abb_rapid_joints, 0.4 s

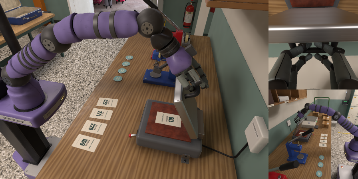R joints 4 48 4 34 -2 55 -92, 855 -30 269, 69 0 -73, 0 100 0, 5, tips 18 -11 146, 18 10 147, -18 10 146, -18 -10 146. Torso joints 502. Camera 757 -496 616, -19 74 -65, 97 25 0
MoveAbsJ [4.2,48.5,4.5,33.7,-1.7,54.6,-92.3], vmax, fine, tool0;
g_MoveTo 4.6;
Set_thumb [18.4,-10.6,146.4];
Set_index [18.4,10.0,146.9];
Set_middle [-18.4,10.3,146.4];
Set_ring [-18.4,-10.3,146.4];
Set_torso [502.0];

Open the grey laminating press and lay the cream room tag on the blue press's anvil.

MoveAbsJ [4.4,44.0,4.4,41.5,-1.8,46.3,-91.6], vmax, fine, tool0;
g_MoveTo 6.0;
Set_thumb [18.4,-10.6,146.8];
Set_index [18.4,10.5,147.2];
Set_middle [-18.4,10.7,146.6];
Set_ring [-18.4,-10.7,146.5];
